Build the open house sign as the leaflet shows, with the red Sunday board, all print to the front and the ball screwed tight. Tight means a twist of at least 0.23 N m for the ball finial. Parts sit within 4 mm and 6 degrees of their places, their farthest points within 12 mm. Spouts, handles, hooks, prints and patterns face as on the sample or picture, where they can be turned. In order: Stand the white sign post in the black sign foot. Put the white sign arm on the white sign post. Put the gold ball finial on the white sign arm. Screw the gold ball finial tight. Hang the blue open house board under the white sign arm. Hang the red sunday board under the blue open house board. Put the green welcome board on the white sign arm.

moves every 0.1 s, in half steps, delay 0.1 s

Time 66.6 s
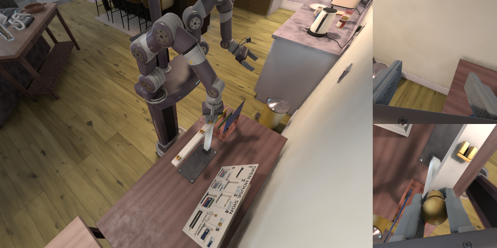C554 R527679380501600501400501509033e481573402 L604667482581550470461510409094e534573494

R498498501502616503500
R498498501502616503500
R498498501502616503500
R498498501502616503500
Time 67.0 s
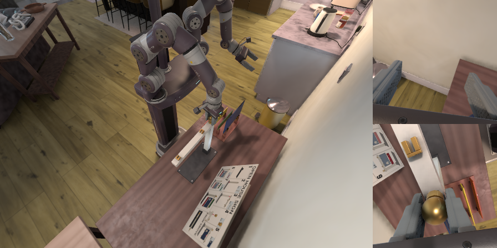C554 R527679380501600501445499583033e481573402 L604667482581550470461510409094e534573494

R497498500502616503500
R496498501501614502500
R497500502501616502500
R498500501502616503500
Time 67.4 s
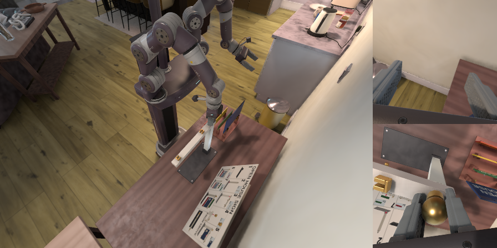C554 R527679380501600501530498595033e482573402 L604667482581550470461510409094e534573494

R497500500502616503500
R497500500501614502500
R497500500501616502500
R497500500502616503500
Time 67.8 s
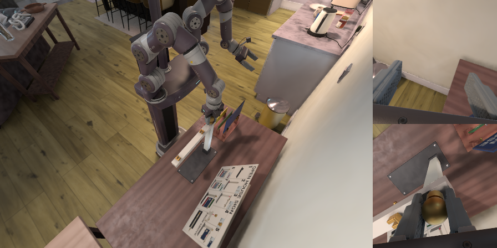C554 R527679380501600502593498536033e482573402 L604667482581550470461510409094e534573494

R497500500501616504500
R497500500501616504500
R497500500501616504500
R497500500501614504500
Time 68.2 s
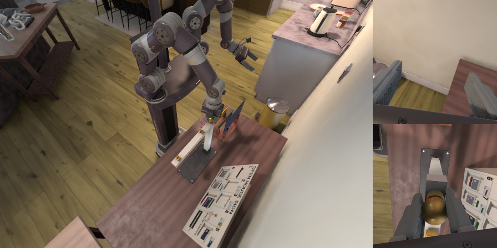C554 R527679380501600502587500450033e482573402 L604667482581550470461510409094e534573494

R497500500502614503500
R496500501501616502500
R497500502501616502500
R498500501502608503500
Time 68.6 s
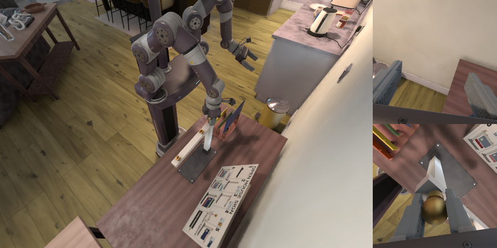C554 R527679380501600502516501401033e482573402 L604667482581550470461510409094e534573494

R498500501501566502500
hold
R498500501500504500500
hold
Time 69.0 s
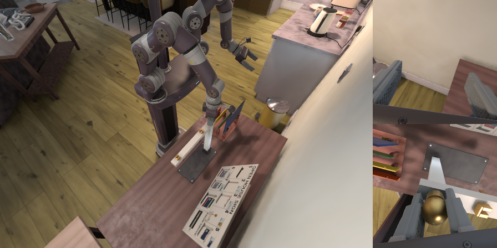C554 R527679380501600502476502403033e482572402 L604667482581550470461510409094e534573494

hold
R499500498500500500523
hold
hold
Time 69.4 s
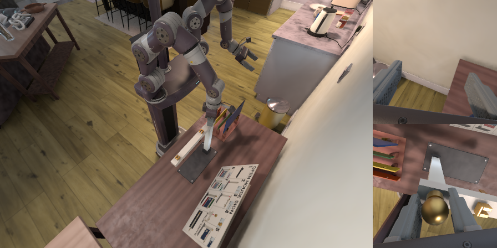C554 R527679380501600502475502403055e482573402 L604667482581550470461510409094e534573494

R498498501
R498498501500490500500
R497498500500450500500
R497498500499408498500
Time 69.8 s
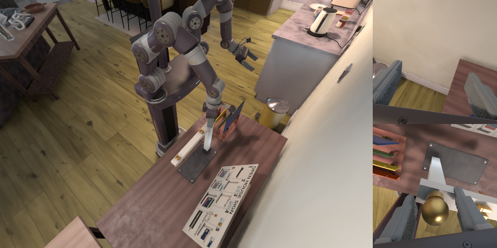C554 R527679380501600502484502401056e482573402 L604667482581550470461510409094e534573494

R498498501499388498500
R498500501499384498500
R499500498500386497500
R497498500500386497500
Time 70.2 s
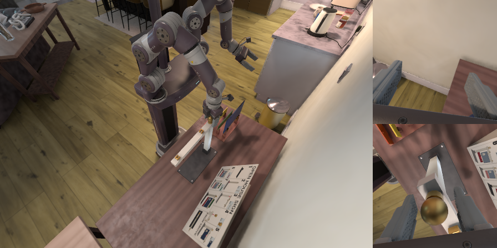C554 R527679380501600501563501422056e482573402 L604667482581550470461510409094e534573494

R497498500499384498500
R497500500499384498500
R498500501499384498500
R498498501499384498500
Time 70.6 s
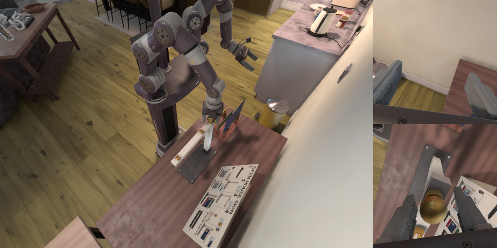C554 R527679380501600502600499500056e482573401 L604667482581550470461510409094e534573494

R497498500500386497500
R499498498500384497500
R497500500499384498500
R498500501499386498500
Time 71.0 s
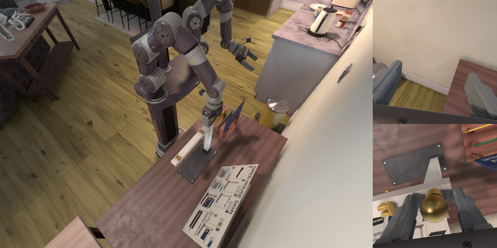C554 R527679380501600502563498578056e482573401 L604667482581550470461510409094e534573494

R498498501499384498500
R497498500499384498500
R497498500499384498500
R499500498499386498500
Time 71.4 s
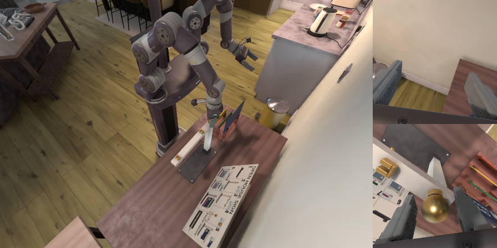C554 R527679380500600502479499598056e482573401 L604667482581550470461510409094e534573494

R500500500500386497500
R498498501500384497500
R497498500498384497500
R497498500498384497500
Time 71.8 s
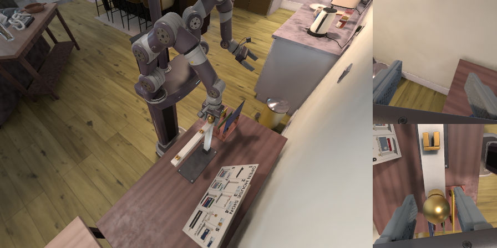C554 R527679380501600502411500545056e482573401 L604667482581550470461510409094e534573494

R498500501499386498500
R498500501499384498500
R497498500500384497500
R497498500500392497500
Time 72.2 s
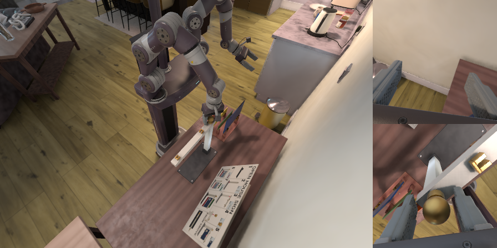C554 R527679380501600501409501459056e482573402 L604667482581550470461510409094e534573494

R499498498499434498500
R498500501499478498500
R498500501
hold
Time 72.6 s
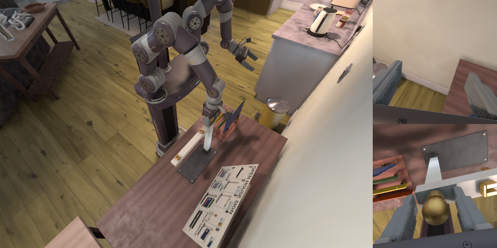C554 R527679380501600501433502426056e482573402 L604667482581550470461510409094e534573494

R499498498500502500460
R497498500500500500460
R497498500500500500460
hold
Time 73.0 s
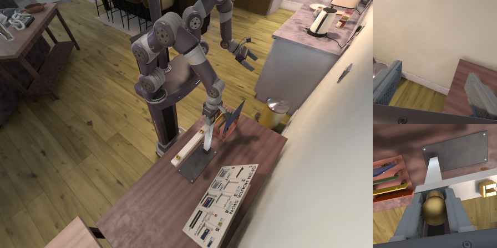C554 R527679380501600501433502426033e482573402 L604667482581550470461510409094e534573494

R498498501500508500500
R498498501501550502500
R498500501501594502500
R498500501501612502500
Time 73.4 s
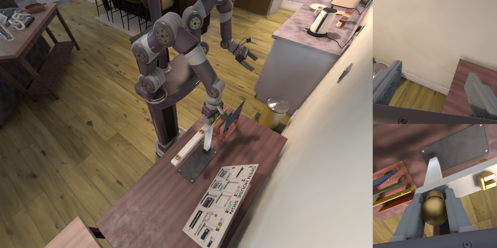C554 R527679380501600501415502447033e482573402 L604667482581550470461510409094e534573494

R498500501501614502500
R497500500501616502500
R499500498501616502500
R500500500500616503500
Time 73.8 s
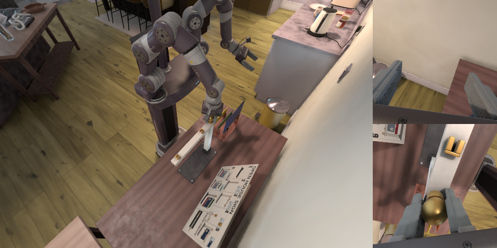C554 R526679380501600502405501531033e482572401 L604667482581550470461510409094e534573494

R500500500500616503500
R497500500501616502500
R497500500501616502500
R497500500501616504500
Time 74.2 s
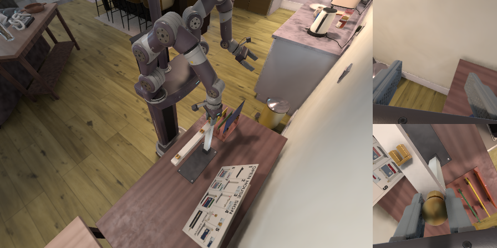C554 R527679380501600502465499594033e482572401 L604667482581550470461510409094e534573494

R499500498501616504500
R499500498501616502500
R497500500500616503500
R497500500500616503500
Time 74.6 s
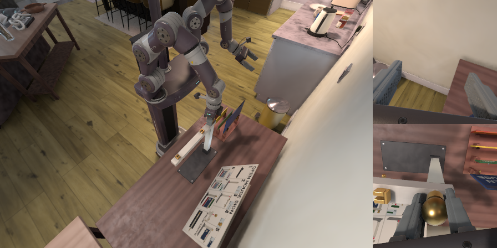C554 R527679380501600502551498586033e483572401 L604667482581550470461510409094e534573494

R497500500500616503500
R497500500500614503500
R496500498501616504500
R496500498501616504500
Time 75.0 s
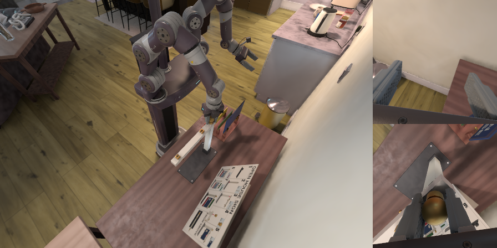C554 R527679380501600502599498515033e483572401 L604667482581550470461510409094e534573494

R497500500501616504500
R497500500501616504500
R496500501501616504500
R496500501501616504500
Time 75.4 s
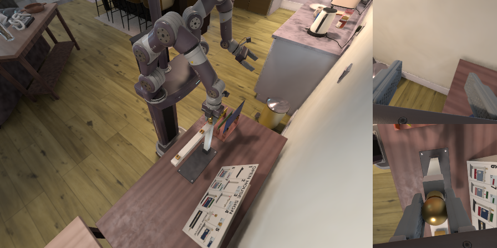C554 R527679380502600502573500432033e483572401 L604667482581550470461510409094e534573494

R496500501502616503500
R496500501502616503500
R497500500502608503500
R498500501502568503500
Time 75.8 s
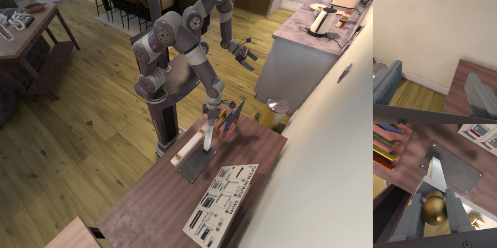C554 R527679380502600501494501400033e483572401 L604667482581550470461510409094e534573494

R498500501501524502500
hold
hold
R497500502501500502523
hold
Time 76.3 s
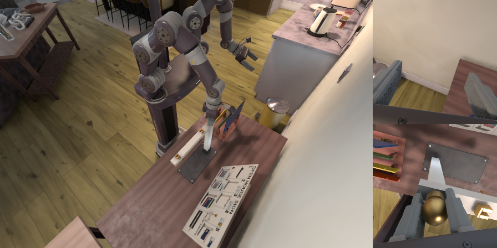C554 R527679380501600501475502403033e483572401 L604667482581550470461510409094e534573494

hold
R499498498
R499498498499492498500
R497498500499450498500
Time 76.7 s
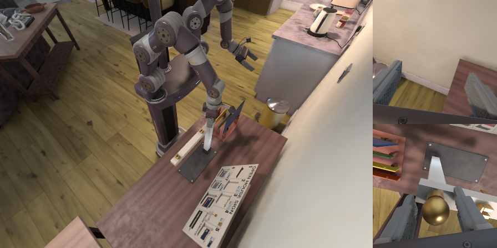C554 R527679380500600502475502403056e483572401 L604667482581550470461510409094e534573494

R498498501500406497500
R498498501500388497500
R497500500499386498500
R497500500499386498500
